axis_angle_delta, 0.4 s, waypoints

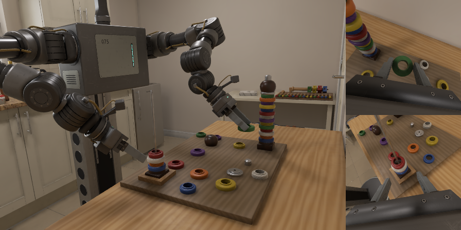R 472 -257 116, 25 67 -70, 94 -34 0, 70. L 660 76 147, 69 19 -69, 27 -96 0, 54. Camera 989 -715 379, -61 76 -22, 78 62 -5

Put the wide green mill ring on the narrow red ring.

right position: -0.2 -4.6 0.2; rotation: -0.25 0.70 0.67 0.1
left position: -3.8 -5.6 4.6; rotation: 0.00 -0.01 -1.00 18.7; gripper: 4.4
